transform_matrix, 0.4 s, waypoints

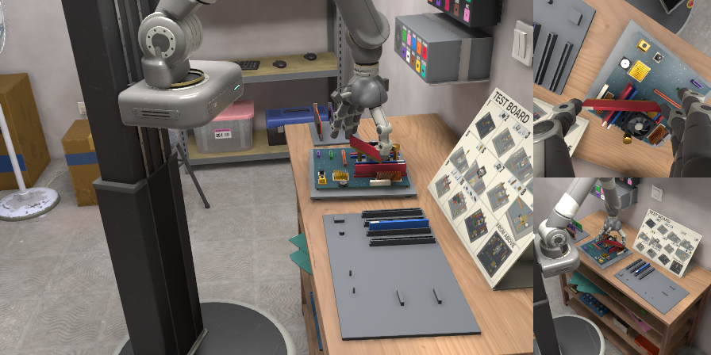R 462 203 135, 0 -1 -100, -74 67 -1, 126, tips 0 -77 176, 30 97 176, 0 72 178, -30 94 176. Base. Camera 713 -1104 717, -33 83 -46, 94 34 -7
matrix: -0.671 -0.741 0.001 0.462 -0.741 0.671 -0.007 0.203 0.005 -0.005 -1.000 0.135; gripper: 0.126; thumb: 0.000 -0.077 0.176; index: 0.030 0.097 0.176; middle: 0.000 0.072 0.178; ring: -0.030 0.094 0.176
base: 0.000 0.000 0.000

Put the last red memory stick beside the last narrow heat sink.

matrix: -0.130 -0.992 0.003 0.460 -0.992 0.130 0.000 0.292 -0.001 -0.003 -1.000 0.143; gripper: 0.111; thumb: 0.000 -0.050 0.179; index: 0.030 0.096 0.176; middle: 0.000 0.030 0.177
